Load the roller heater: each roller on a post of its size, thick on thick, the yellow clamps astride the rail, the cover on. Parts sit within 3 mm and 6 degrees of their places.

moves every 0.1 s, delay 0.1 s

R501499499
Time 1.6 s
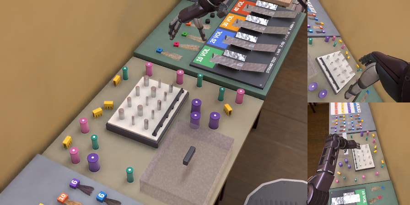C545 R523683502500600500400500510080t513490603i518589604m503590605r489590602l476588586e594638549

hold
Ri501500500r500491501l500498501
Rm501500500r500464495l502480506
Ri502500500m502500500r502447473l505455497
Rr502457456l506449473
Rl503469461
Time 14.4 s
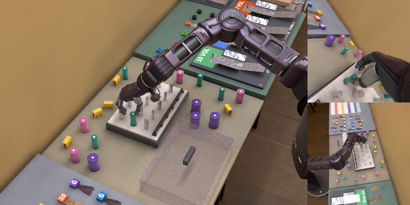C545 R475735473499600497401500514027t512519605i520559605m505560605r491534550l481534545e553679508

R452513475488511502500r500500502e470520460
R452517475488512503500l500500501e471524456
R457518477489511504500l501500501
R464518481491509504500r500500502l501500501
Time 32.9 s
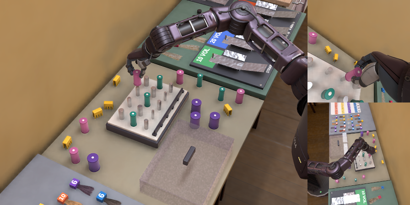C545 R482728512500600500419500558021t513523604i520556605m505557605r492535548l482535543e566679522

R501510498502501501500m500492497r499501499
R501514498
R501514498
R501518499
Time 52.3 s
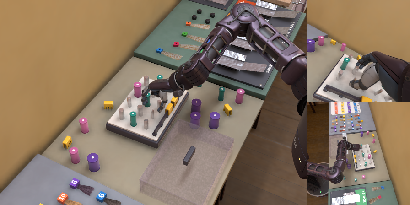C545 R493735479476596485417488555042t512512604i520567605m505567605r491534554l481534548e567682524

R451500464496507495500l500500501e457498450
R453505464497507496500
R461512470497506497500l501500501
R470518478498505498500
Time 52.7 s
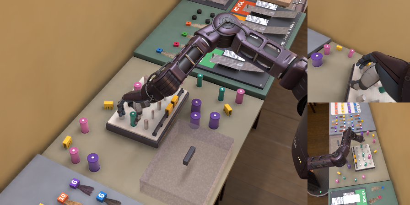C545 R475735465481597482423497563043t512511604i520567605m505567605r491534555l481534549e550681505

R483519488
R492515494499501500500l500499500
R499508498
Rl500499501
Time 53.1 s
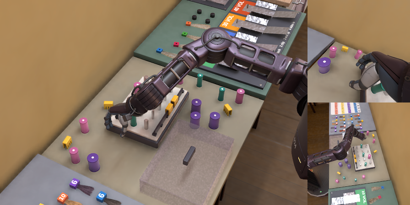C545 R466742459483597481425500567043t512511604i520567605m505567605r491534556l482534549e543686495

R501500500
hold
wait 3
R502499500
hold
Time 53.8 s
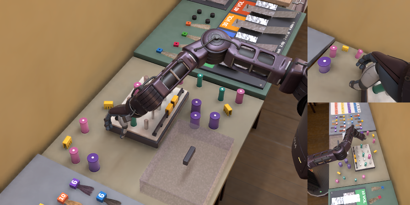C545 R466743459483597480425500567043t512511604i520567605m505567605r491534556l482533550e543687495

hold
hold
hold
B503507497
B508519492
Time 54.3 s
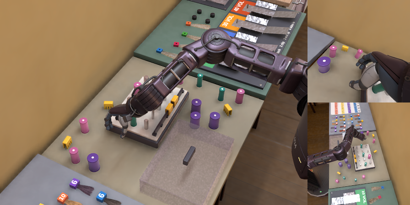C545 R466743459483597480425500567043t512511604i520567605m505567605r491534556l482533550e543687495

B513533485
B518544481
B522553477
B524558475
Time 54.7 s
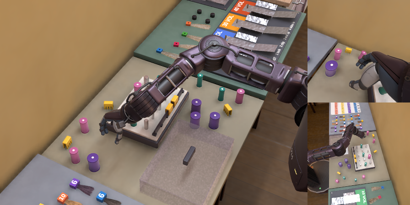C545 R461743450482596481429500570043t512511604i520567605m505567605r491534556l482533550e539687482

B524558474
B523554476
B520548479
B516540483
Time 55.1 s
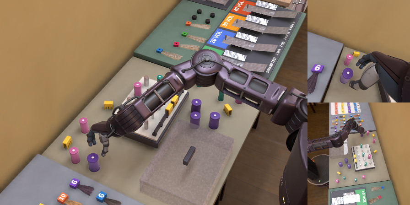C545 R452743440480597483434500575043t512511604i520567605m505567605r491534556l482533550e533687466

B511527488
B506514494
hold
R502499502
